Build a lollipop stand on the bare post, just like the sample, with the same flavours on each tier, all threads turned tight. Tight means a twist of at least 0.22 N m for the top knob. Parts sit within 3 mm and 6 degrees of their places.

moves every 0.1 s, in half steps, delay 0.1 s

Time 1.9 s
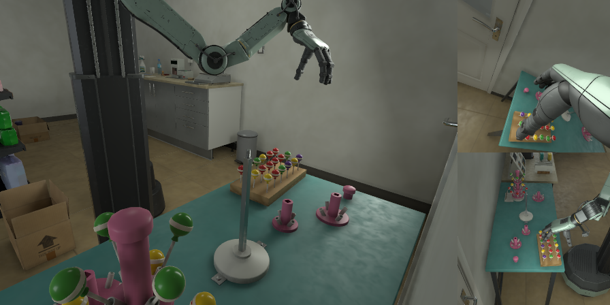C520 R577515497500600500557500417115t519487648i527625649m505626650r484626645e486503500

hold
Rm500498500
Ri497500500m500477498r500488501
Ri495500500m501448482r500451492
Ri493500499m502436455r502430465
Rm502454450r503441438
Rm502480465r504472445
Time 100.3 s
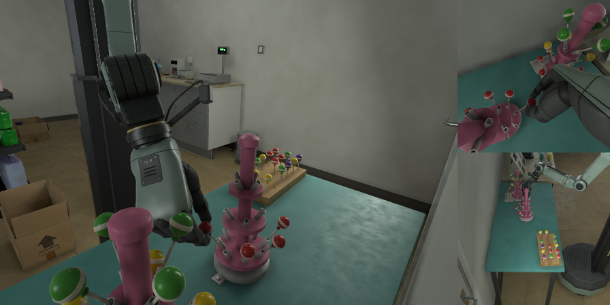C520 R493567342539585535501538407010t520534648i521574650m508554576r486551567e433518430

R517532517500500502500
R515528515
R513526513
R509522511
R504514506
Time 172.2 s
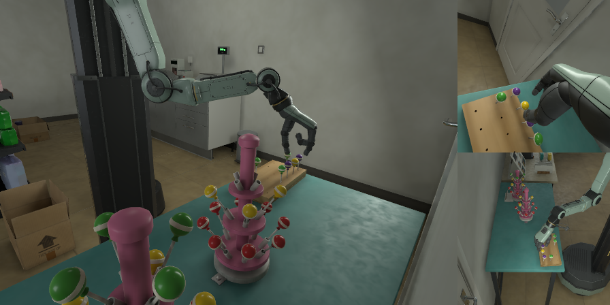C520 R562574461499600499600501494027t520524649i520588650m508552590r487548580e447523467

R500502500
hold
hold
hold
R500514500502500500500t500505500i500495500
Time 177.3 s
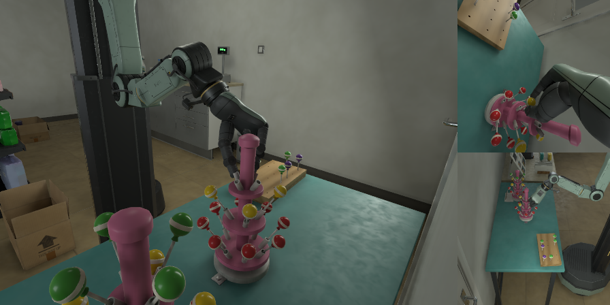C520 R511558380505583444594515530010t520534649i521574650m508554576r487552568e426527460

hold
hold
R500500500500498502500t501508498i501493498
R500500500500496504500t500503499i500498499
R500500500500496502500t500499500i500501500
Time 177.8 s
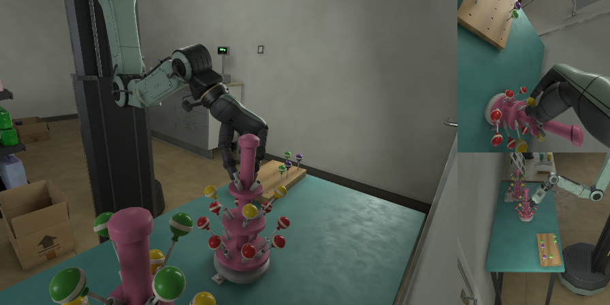C520 R511558380505583444594516531011t520534648i521574650m508554576r487552568e426527459

hold
Rt500499500
Rt500499500i500501500
Rt500497500i499503500
R500496502t500493500i498509500m500499503r500498503
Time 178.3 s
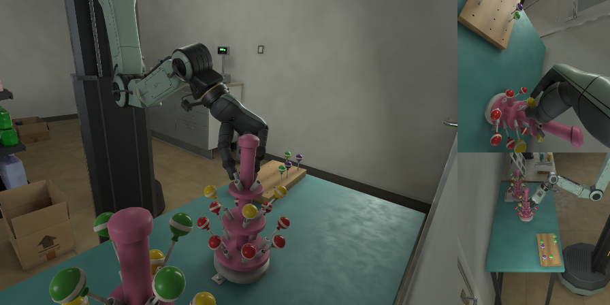C520 R511558380505583444593516532014t519531649i521576650m508554576r487552568e426527459

R499476516t500491500i499511500m500499504r500499506
R502456536504504500500i499509500m500499509r500499506
R518454565514512499500t500498500m500500506r500499507
R537464590522520497500m500500507r500498505
R551486601524524495500m500500503r500498505
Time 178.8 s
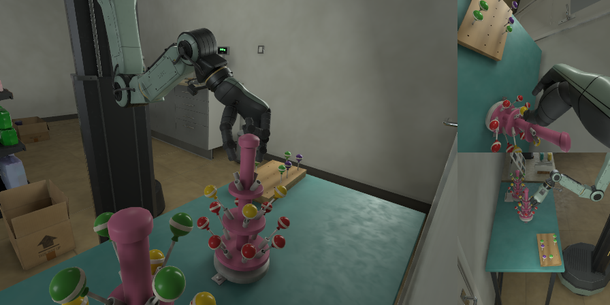C520 R515549394502587451596512525027t519524649i519588650m508553585r487549577e427527461

R561506601526524495500m500500503
R565520600526524493500m500500502
R565528596526524493500
R563538594528522494500m500500502
R565544592528522494500
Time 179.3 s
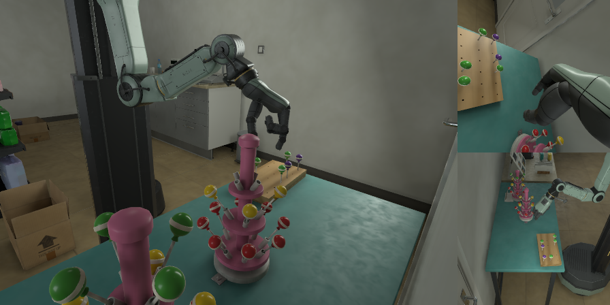C520 R533555423497597475600504504027t519524649i519588650m508553589r487548580e430527464

R563550586526524493500
R558556579525522491500
R545558563522518493500
R534552544518516495500
R521540525512510495500
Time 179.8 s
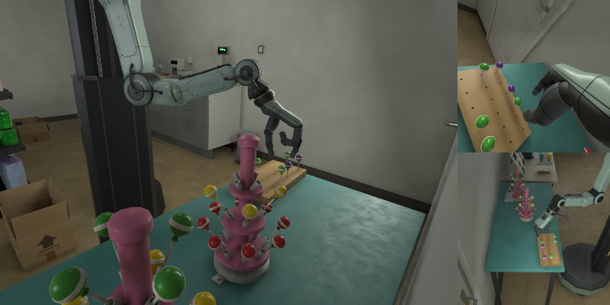C520 R547570444498600496599501484027t519524649i519588650m508553590r487548580e435526465

R508528508508506496500
R500514500
R500504498
R500502500500500498500
hold
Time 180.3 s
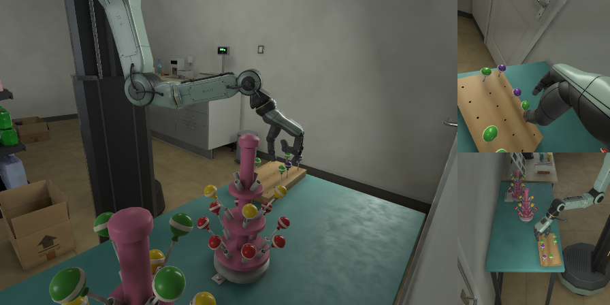C520 R548574445500600500598500481027t519524649i519588650m508553590r487548580e434526465

hold
hold
R500516500t500503500i500495500
R500530500t500505500i501493500
R500534500i501493500
R500530502t500504500i501493500
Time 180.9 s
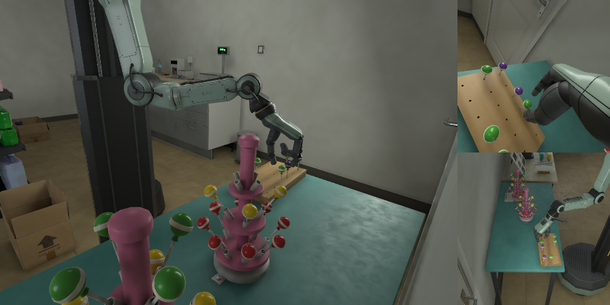C520 R548578445500600500598500481021t519527649i520583650m508553590r487548580e434526465

R500516502t500504500i501494500
R498504500t500504500i501494500
Rt500504500i501494500
Rt500504500i500494500
Rt500501500i500498500
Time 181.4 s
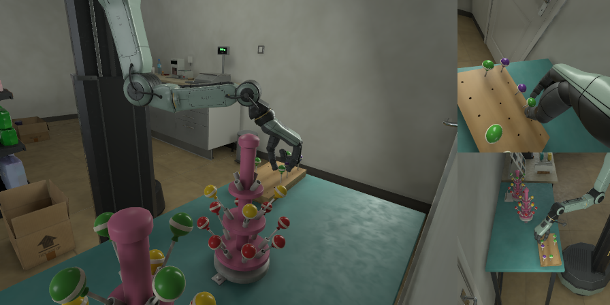C520 R548581445500600500598500481012t520532649i521575651m508553590r487548580e434526466

Rt500504499i500495498m500500499r500500499
Rt500508498i501492497m500499496r500500497
R500496500t501511497i502490496r500500496
R500474500m500500496
R500446496502500500500t501511497i501490497m500500496r500500497
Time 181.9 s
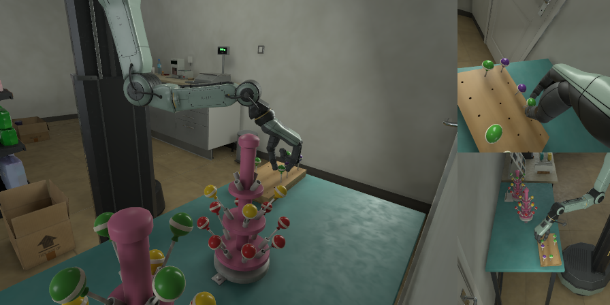C520 R548580445500600500598500481010t519533648i521573650m508552586r487548576e434526466

R499426482504502504500t501511498m500500496r500500497
R496416460506504508500m500500496r500500497
R492420431509506513500m500500496r500501497
R489428409511508517500m500500496r500501497
R488434397511508517500
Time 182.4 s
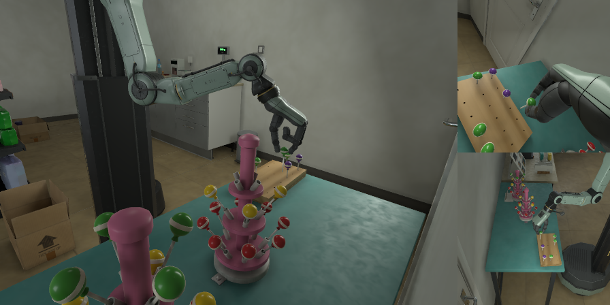C520 R546560434494600506597507478010t519534649i521573650m509552580r487549572e443524459

R486440393509506517500i502489497m500501497r500501497
R484444391509506517500
R484448389511508517500
R482452387509508517500m500501499r500502499
R482454387509508515500
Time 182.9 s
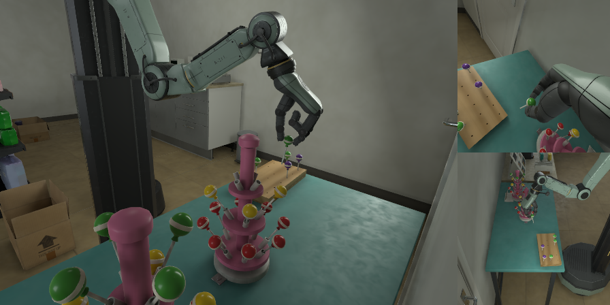C520 R541544405480597517593524473010t519533649i521573650m509553576r487550568e459514440

R482458387509508515500
R480460385509508515500
R480462385509508515500
R480466387507508514500
R480472397507506512500
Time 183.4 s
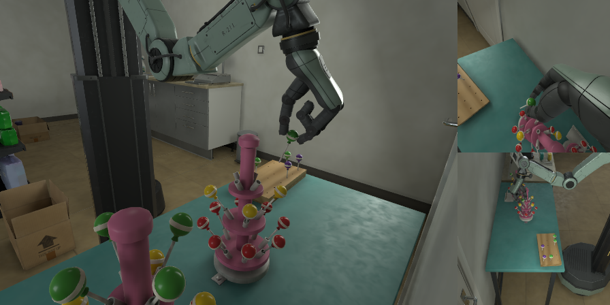C520 R535533373469591529586540469011t519533649i521573650m509554576r487552568e469496416

R479478405505506510500
R479486415505506510500
R476494427504504508500
R479504451502504506500
R485512477
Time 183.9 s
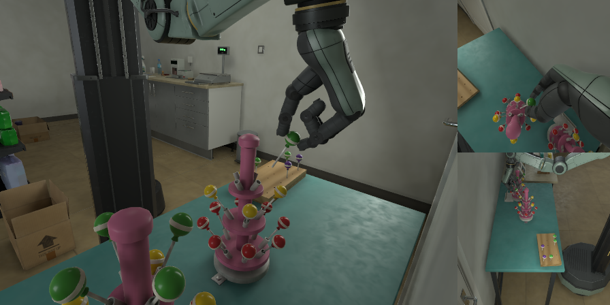C520 R529528350461584537580551468011t519533649i521573650m509554576r487552568e471477400

R492510494500500502500
R498506500
hold
hold
hold
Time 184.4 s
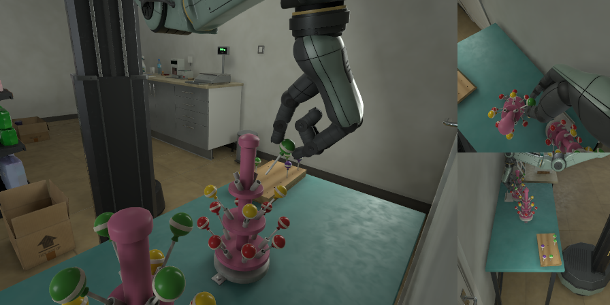C520 R527530348460584538579552468011t519533649i521573650m509554576r487552568e471476399

R498502502
R494516508500500504500
R489530513502500506500
R489532515
R487530513
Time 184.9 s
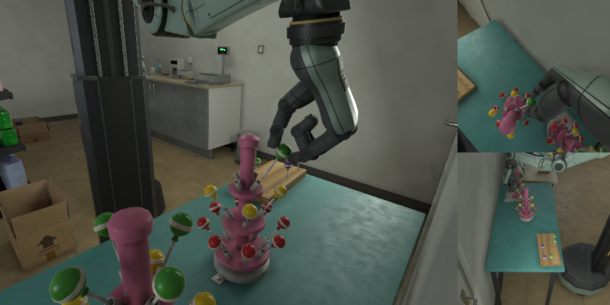C520 R525535350458582538578554468011t519533649i521573650m509554576r487552568e470480401

R487526509
R489522509
R494512506
hold
hold
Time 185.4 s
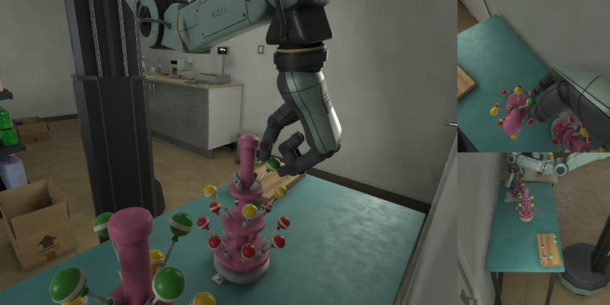C520 R523540352458582538578554468011t519533649i521573650m509554576r487552568e468484403

R500500500498502502500t502508498i501492498
R500500500498506504500t500503499i500497499
R500500500498504502500t500499500i500501500
hold
Rt500499500i500501500
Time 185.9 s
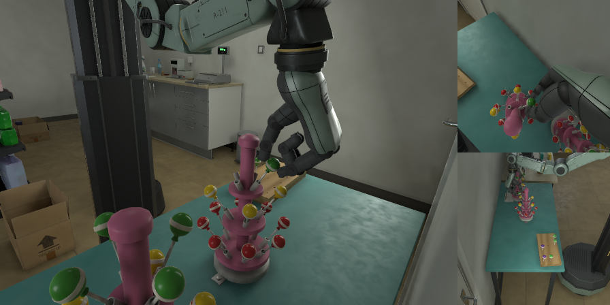C520 R523540352458582538576555466013t519532649i521574650m509554576r487552568e469485404

Rt500499500
Rt500497500i500503500
R502496500t500494500i499509500m500499503r500499503
R514476493t500492500i498511500m500498505r500499506
R527458489498502500500t500493500i498510500m500498509r500499506
R525474517496508498500t500497500m499499509r500499506
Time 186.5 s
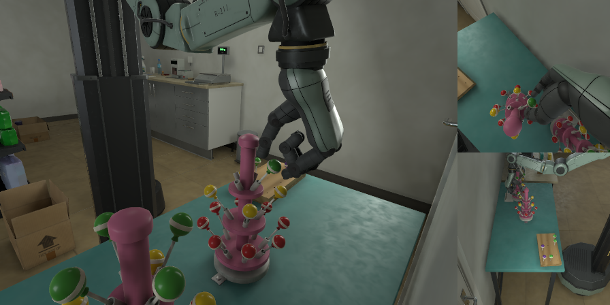C520 R525537351458582538576555465024t519525649i520584650m509552580r487551572e471481402

R519504553494510496500t501500500m499500507r500498505
R516518571492510496500t500501500m500500503r500498505
R514522577492512494500m500501502
R509532585492514494500m500501502
R503538590490514493500
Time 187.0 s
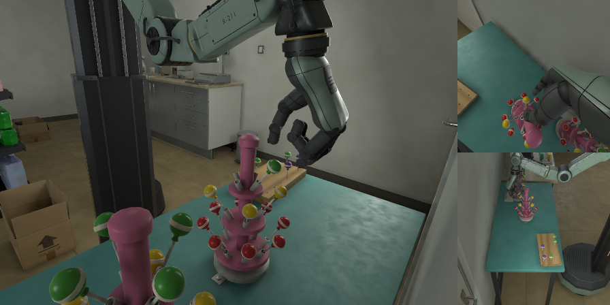C520 R531539367466587536575548454027t519524649i519589650m508552588r487548579e467499419

R501540598490516493500
R498542606488518493500
R494544612486518493500
R490544616486518493500
R487544619486518491500
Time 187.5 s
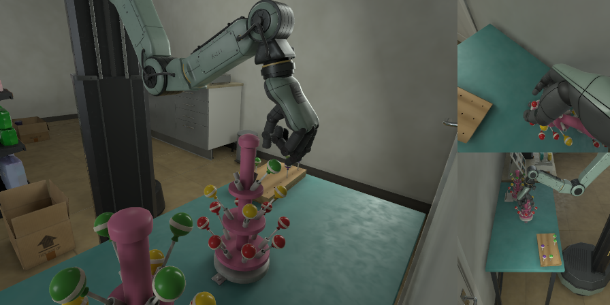C520 R531550395478593529569535436027t519524649i519589650m508552589r487548579e453518445

R485546619484520491500
R482544617482520491500
R480542615482518491500
R480540607484516493500
R479538597486516493500
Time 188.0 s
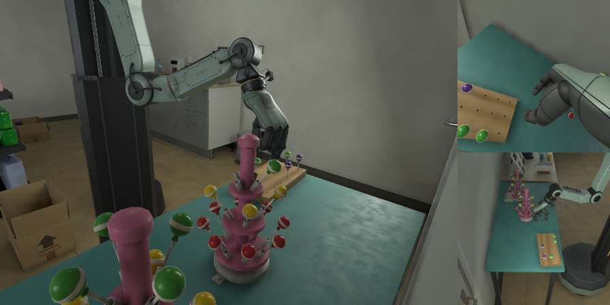C520 R527562427491599515558517420027t519524649i519589650m508552589r487548579e431527466

R479536589486516493500
R480536581486514493500
R480534571488512493500
R485530549492508496500
R493524524496504498500
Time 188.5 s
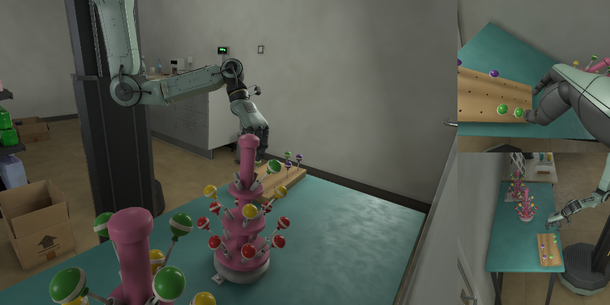C520 R522572449499600501547501412027t519524649i519589650m508552589r487548579e419528469

R498514508498502498500
R500506502
hold
hold
R500514502t500502500i500497500
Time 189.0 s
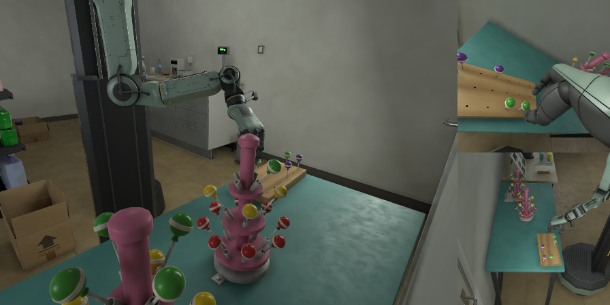C520 R521574451500600499546499411027t519524649i519589650m508552589r487548579e418528469

R500528502502500500500t500505500i501493500
R498532502t500505500
R498528500502500500500t500505500i501493500
R498516500t500504500i500493500
R500504500t500504500i500493500
